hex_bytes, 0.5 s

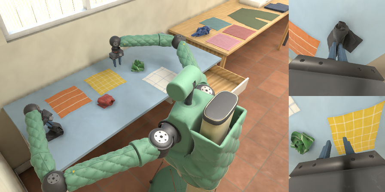R -230 1066 1614, 0 100 1, -76 1 -66, 38. L -622 1142 1023, 18 93 32, -48 37 -80, 7. Base. Camera 2031, -1 66 75, 100 1 0

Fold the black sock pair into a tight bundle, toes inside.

800800800800800800A6D7E2A188BFA737606D3F66800800800
